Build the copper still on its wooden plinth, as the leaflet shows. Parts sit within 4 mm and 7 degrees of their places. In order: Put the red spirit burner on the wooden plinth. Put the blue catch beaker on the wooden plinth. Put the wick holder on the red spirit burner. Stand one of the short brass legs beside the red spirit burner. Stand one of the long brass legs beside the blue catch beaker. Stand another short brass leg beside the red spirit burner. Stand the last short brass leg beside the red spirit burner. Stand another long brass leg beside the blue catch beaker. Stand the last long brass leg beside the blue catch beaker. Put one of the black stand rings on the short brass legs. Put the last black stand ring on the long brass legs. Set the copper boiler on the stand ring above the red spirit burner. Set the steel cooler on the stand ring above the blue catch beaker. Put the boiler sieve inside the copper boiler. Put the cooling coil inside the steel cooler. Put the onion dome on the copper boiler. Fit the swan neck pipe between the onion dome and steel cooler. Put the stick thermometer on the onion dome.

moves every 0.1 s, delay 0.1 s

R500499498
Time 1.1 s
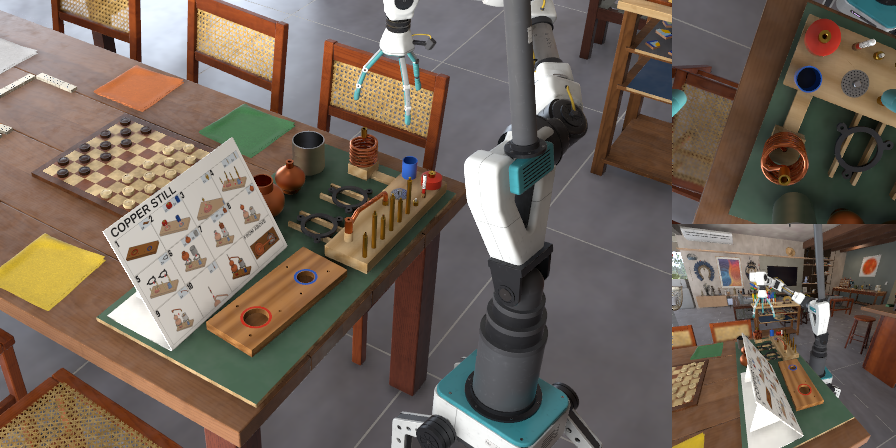C539 R538815764500600500431500427175t500404700i583548700m417548700e621757791

R500497498t500506500i495497500m505497500
R500495499t500512500i490494500m510494500
R500493499t500512500i490494500m510494500
R500492499t500511500i491495500m509495500
R500493498t500511500i490495500m510495500
Rt500511500i491495500m509495500
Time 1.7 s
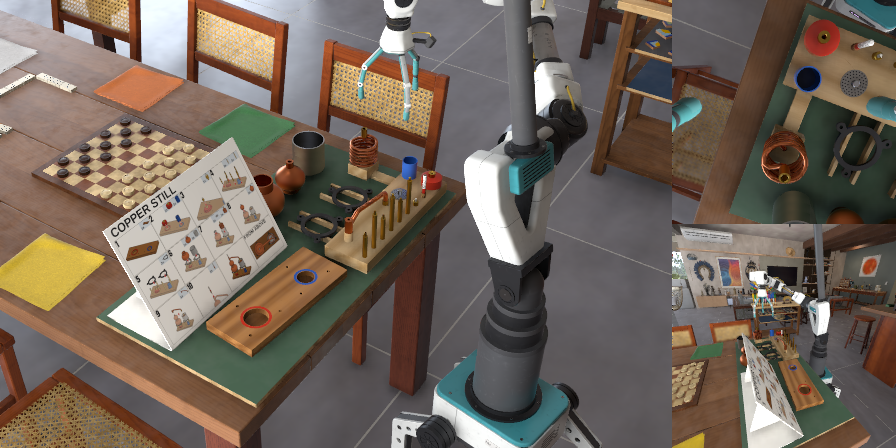C539 R538814764500600500431500427151t500419700i571541700m429541700e621757791

Rt500511500i491495500m509495500
Rt500511500i491494500m509494500
Rt500511500i491494500m509494500
Rt500511500i490494500m510494500
Rt500511500i490495500m510495500
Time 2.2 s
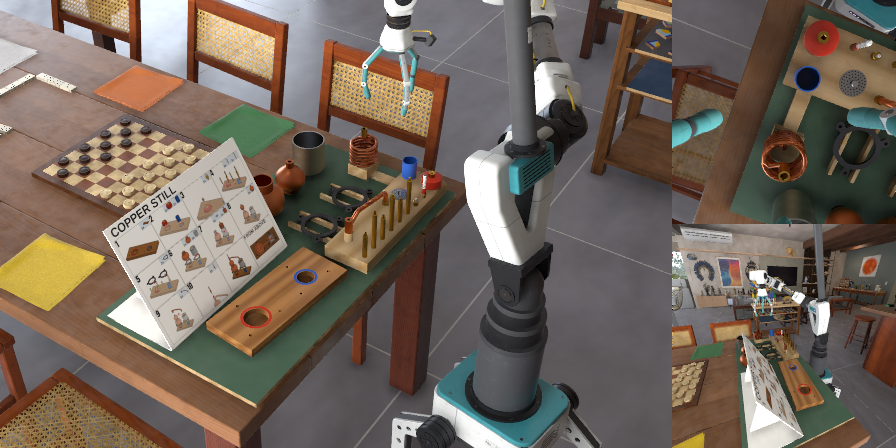C539 R538813764500600500431500427114t500438700i556532700m444532700e621756791

Rt500511500i490495500m510495500
R500498498t500512500i490494500m510494500
R500497497t500512500i490494500m510494500
Rt500512500i490494500m510494500
Rt500512500i489494500m511494500
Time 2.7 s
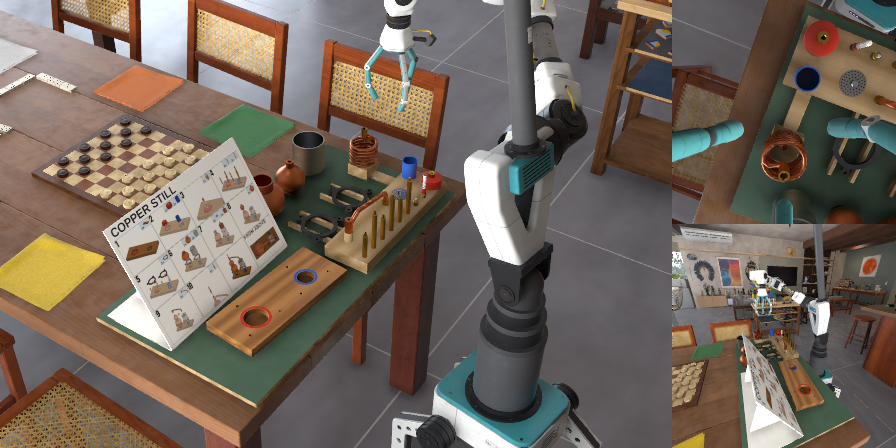C539 R538813764500600500431500427077t500457700i540523700m460523700e621756791

Rt500512500i489494500m511494500
Rt500513500i489494500m511494500
Rt500506500i490494500m510494500
Rt500504500i495497500m505497500
R500500499t500503499i498498499m502498499
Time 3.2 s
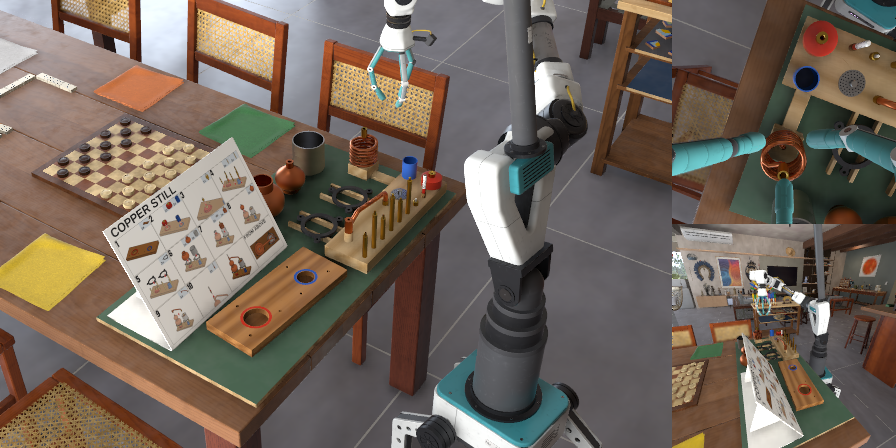C539 R538813763500600500431500427038t500476700i523513700m477513700e621756791

Rt500501500i499499500m501499500
hold
Re502499500
Re503497500
R500499498e503494499
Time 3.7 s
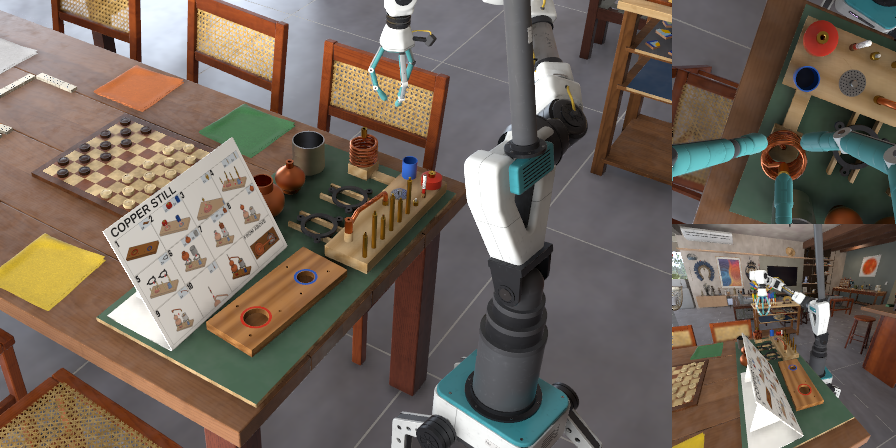C539 R538813763500600500431500427033t500477700i520511700m480511700e621756791

Re503494499
R500501498e503493499
Re503493499
Re504491499
Re504490499
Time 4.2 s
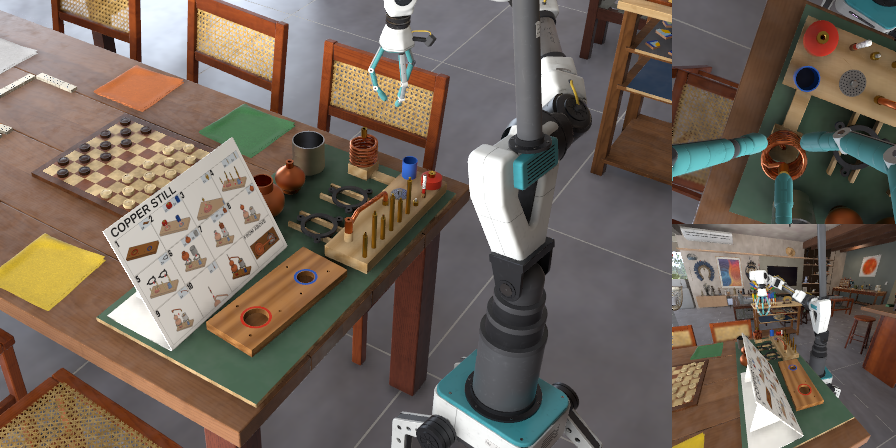C539 R538813764500600500431500427033t500477700i520511700m480511700e622752790

Re504488498
Re504487498
Re504487498
Re504486498
Re503486498
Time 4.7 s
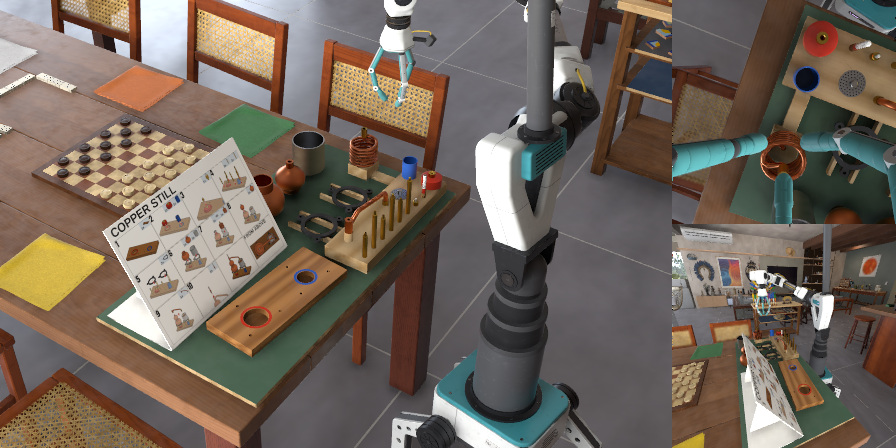C539 R538813763500600500431500427033t500477700i520511700m480511700e623747789

Re503485498
Re503485498
Re502487499
Re502486499
Re502485499
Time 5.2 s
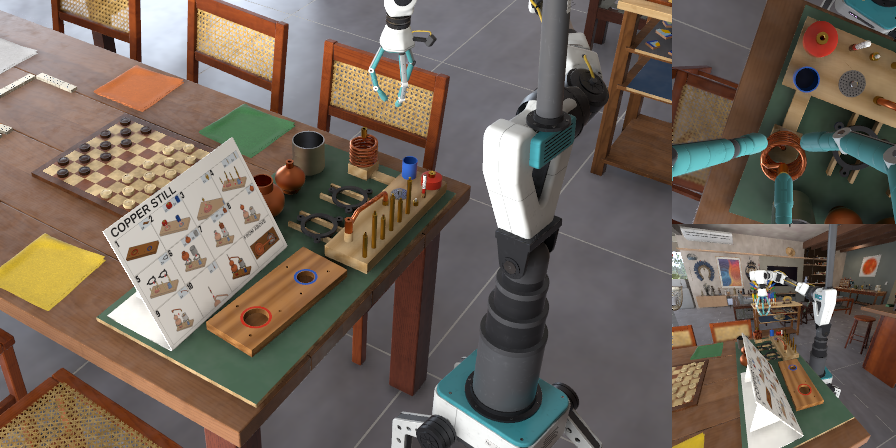C539 R538813763500600500431500427033t500477700i520511700m480511700e623740787

Re502484499
Re501484499
Re501484499
Re501486500
Re501485500
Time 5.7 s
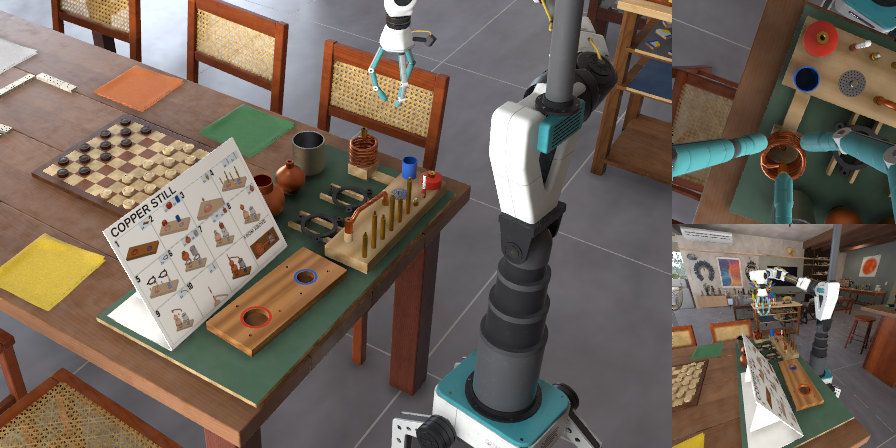C539 R538813763500600500431500427033t500477700i520511700m480511700e623733787

Re501485500
Re500486500
Re500487500
Re500488501
Re500486501
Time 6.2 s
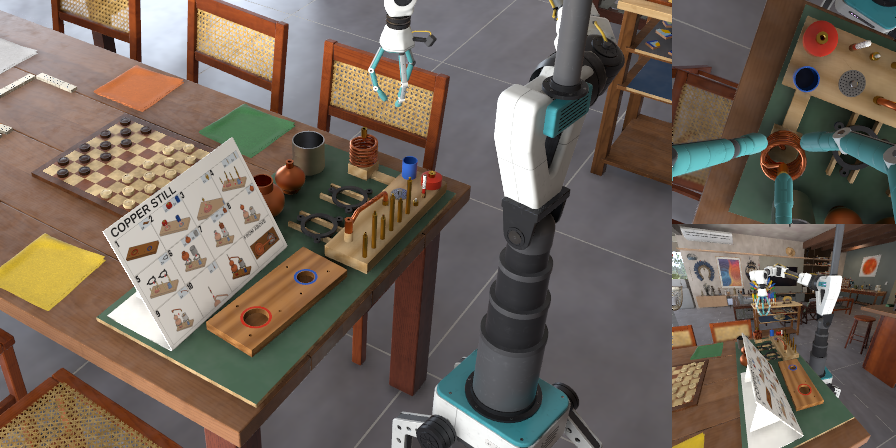C539 R538813763500600500431500427033t500477700i520511700m480511700e622726786

R501498498e499485501
Re499484501
Re498484501
Re498485501
Re498486501
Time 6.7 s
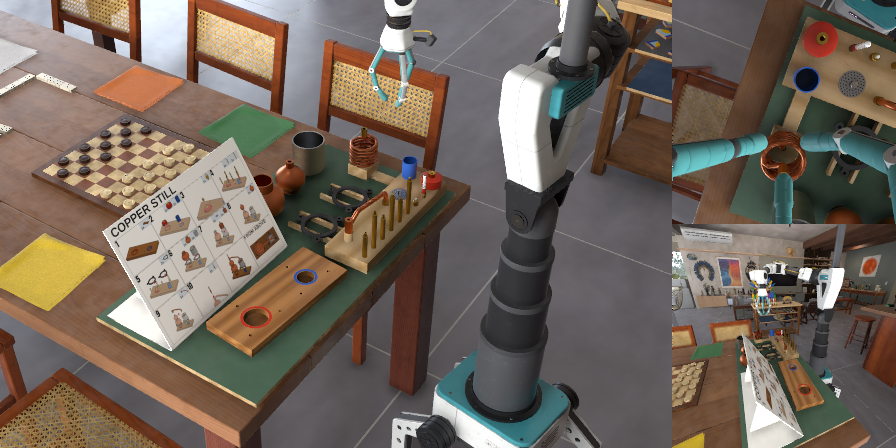C539 R538813763500600500431500427033t500477700i520511700m480511700e621720786

R500498498e498488501
Re499491501
Re500492501
Re500493501
hold
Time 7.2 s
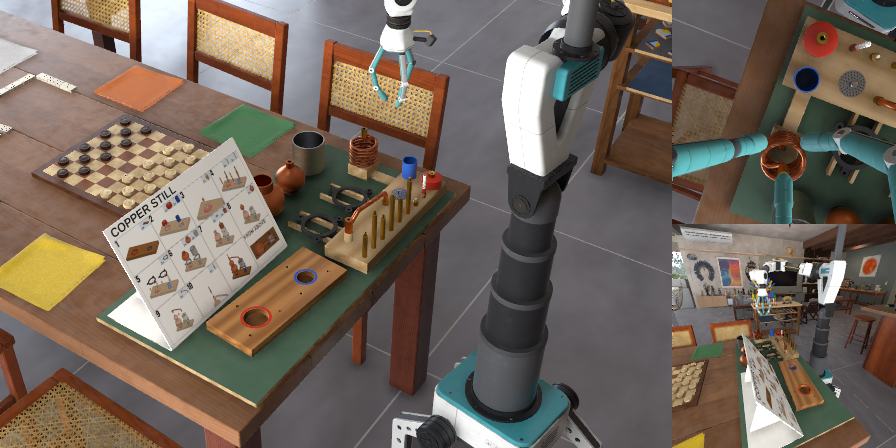C539 R538813763500600500431500427033t500477700i520511700m480511700e620714787

Re499493500
R500498499e499494500
Re501495501
hold
hold
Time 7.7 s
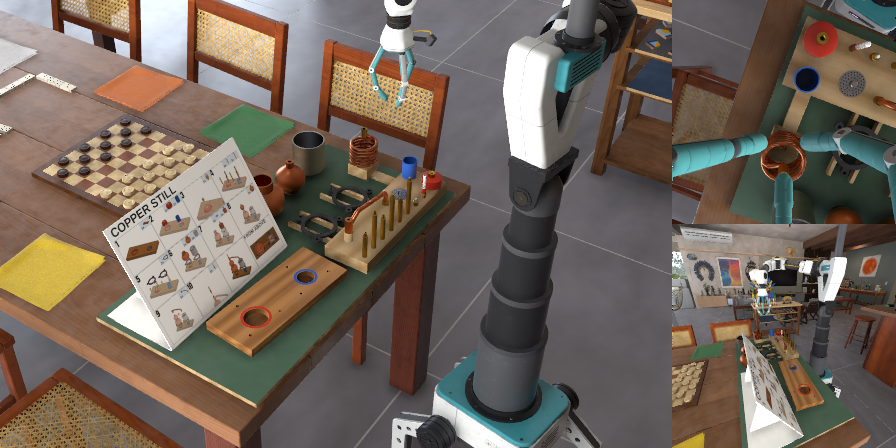C539 R538813763500600500431500427033t500477700i520511700m480511700e619711786

hold
hold
hold
R500498498 B500504504
B501513512
B502526522
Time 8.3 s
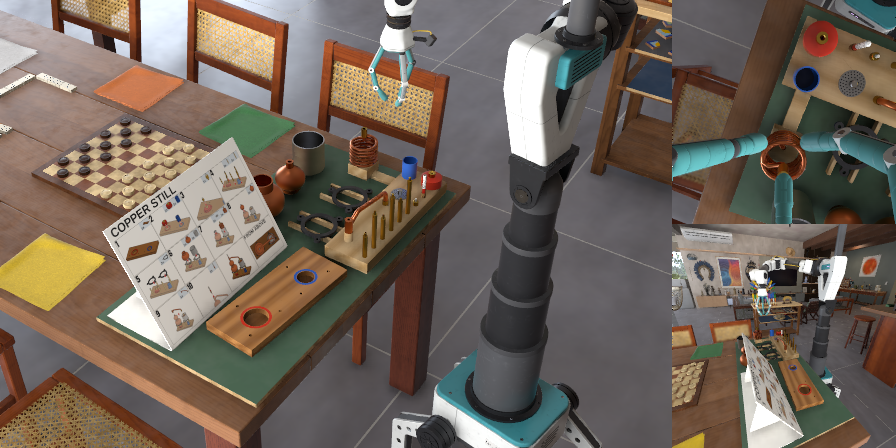C539 R538813763500600500432499427033t500477700i520511700m480511700e618711786

B502538533
B502549542
B502557549
B502562555
B501565559
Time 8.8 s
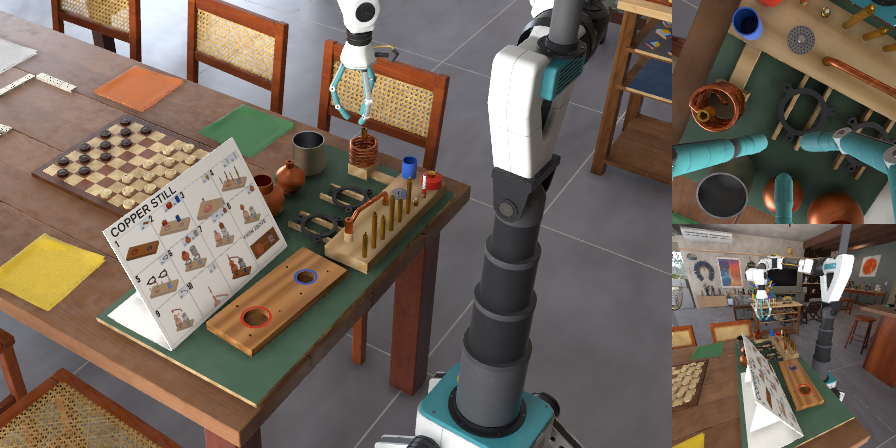C539 R514813742500600499440499420033t500477700i520511700m480511700e584711771

B501566560
B501564558
B501561555
B501556551
B502548544
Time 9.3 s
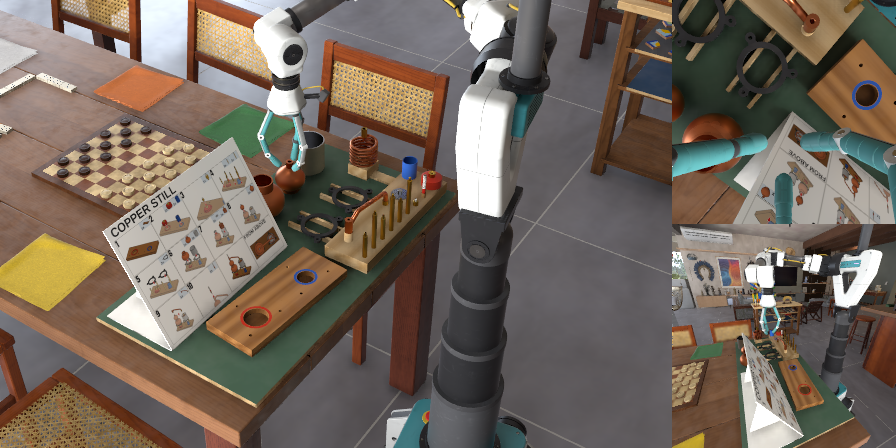C539 R471813688500600500460500408033t500477700i520511700m480511700e539711738

B502538535
B501528525
B500516514
hold
hold
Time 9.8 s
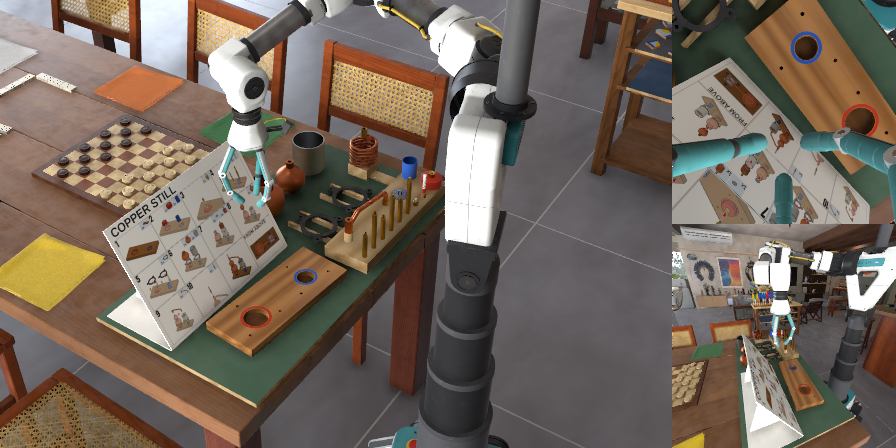C539 R455813658500600500471500404033t500477700i520511700m480511700e517711717

hold
hold
hold
hold
hold
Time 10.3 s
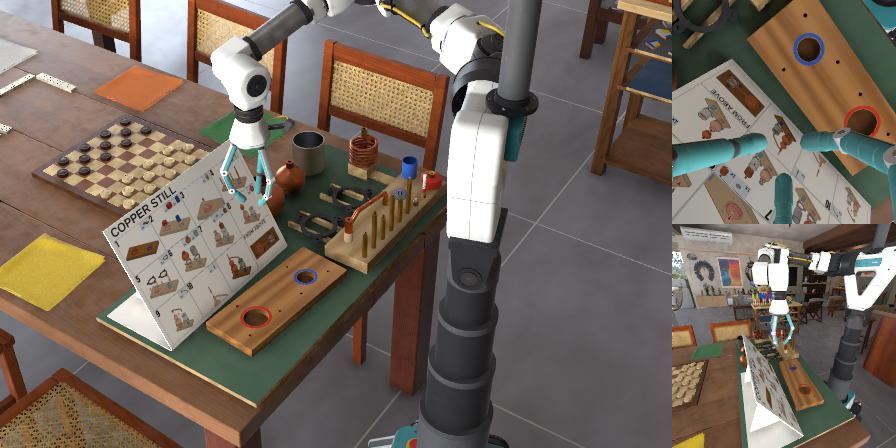C539 R455813661500600499471499404033t500477700i520511700m480511700e517711717

hold
hold
hold
hold
hold
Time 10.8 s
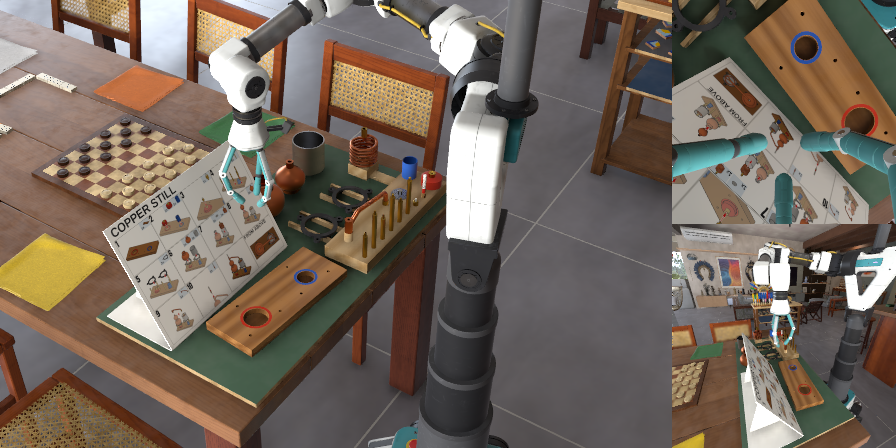C539 R455813659500600500471500404033t500477700i520511700m480511700e517711716

R502500501500498500500
R503501504499496500500
R505502507499494500500
R507503511498492500500
R509504514498489500500
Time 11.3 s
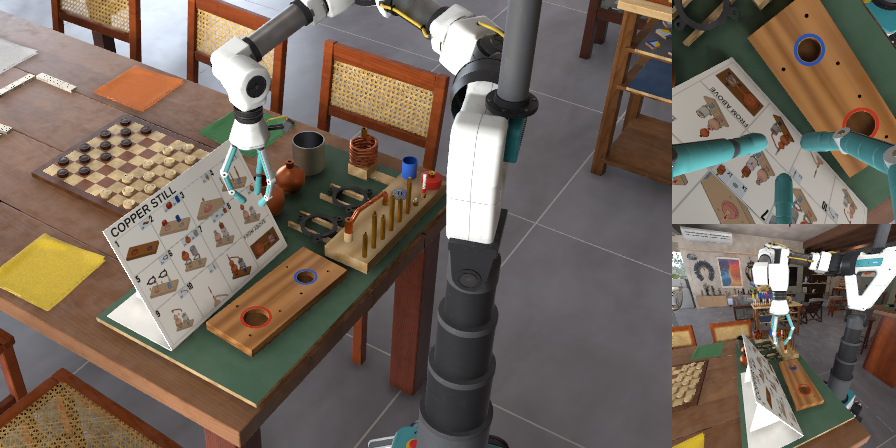C539 R456813661500600499474499403033t500477700i520511700m480511700e518712718

R511505518497487500500
R514506521496484500500e527515520
R516507525496482501500e530518521
R519509528496480501500
R521509531496479502500
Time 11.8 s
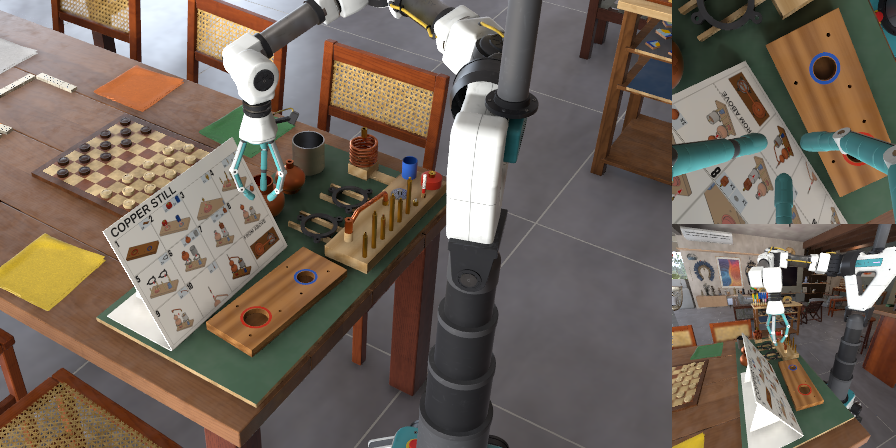C539 R460816668500600494493494400033t500477700i520511700m480511700e527716724

R524511533496477502500
R527511536496475503500e547518522
R531511538496473504500
R534511540497472505500
R538511541497472505500
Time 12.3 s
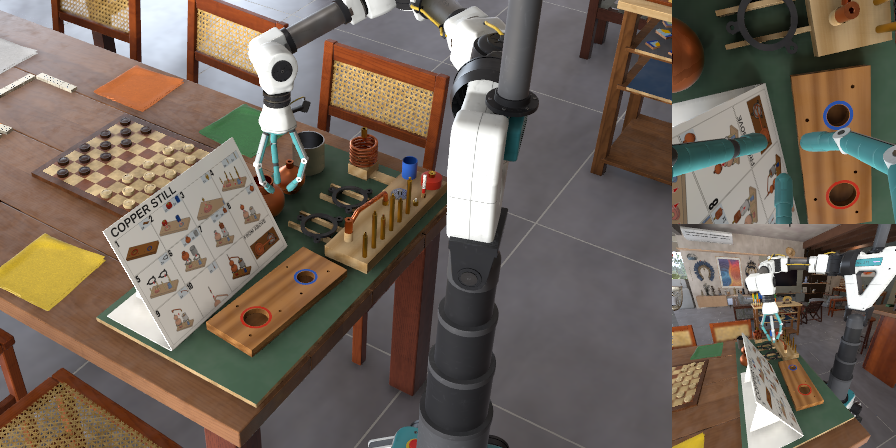C539 R469820681500599489523489403033t500477700i520511700m480511700e544722733

R541511542498471505500
R544511542499470506500e563514510
R547510543500469506500
R550509543501469506500
R553508542501468506500
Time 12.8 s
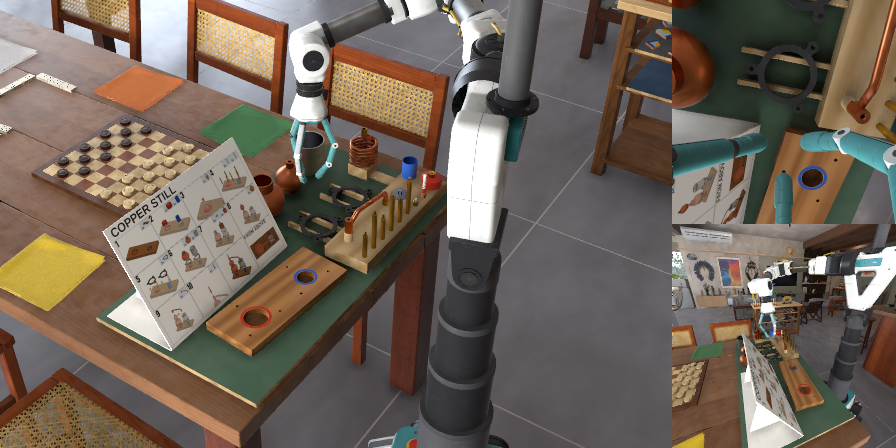C539 R486826700497599485564490424033t500477700i520511700m480511700e569727738

R555506541502468506500
R557505539503469506500
R558503538504469505500
R559502536504470504500
R559500533504470503500
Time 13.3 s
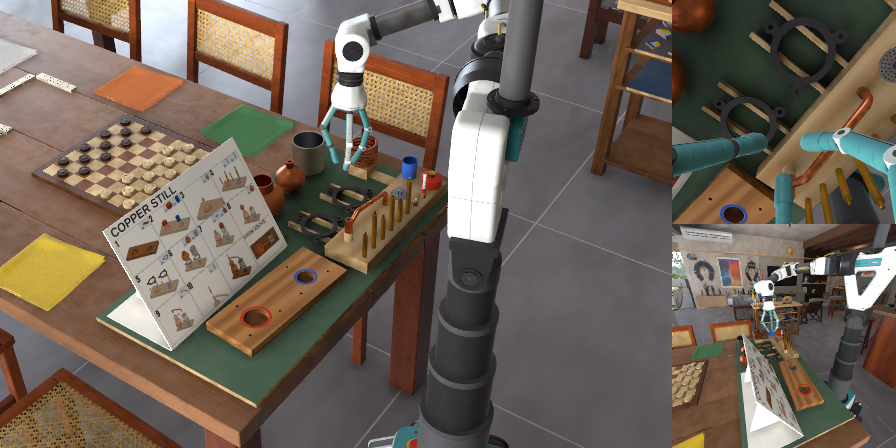C539 R507829716495599486589498455033t500477700i520511700m480511700e596727736

R559498531505471503500
R558496528505472502500
R556494525505473502500
R553493522505475501500
R550492520505477500500e537480479
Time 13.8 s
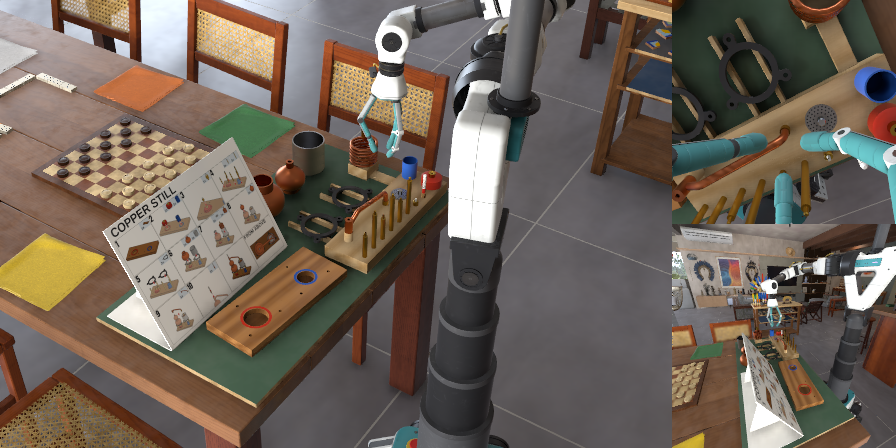C539 R533828731496599491600504498033t500477700i520511700m480511700e619725729

R547492517505479499500e531477481
R543491515505480499500
R538491512504482499500
R533492510504485499500
R528492508503487499500
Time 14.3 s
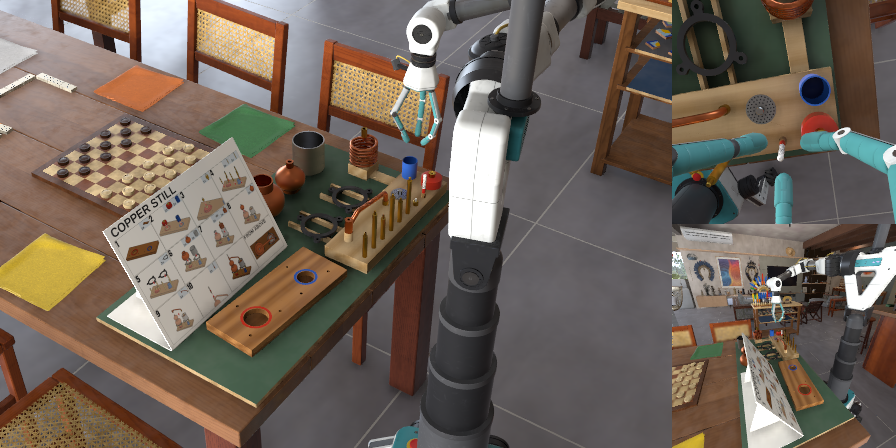C539 R552826739498600497596503529033t500477700i520511700m480511700e633717720

R522493506502490499500
R517494504502492498500
R511496502501495499500
R506498501501497499500
hold
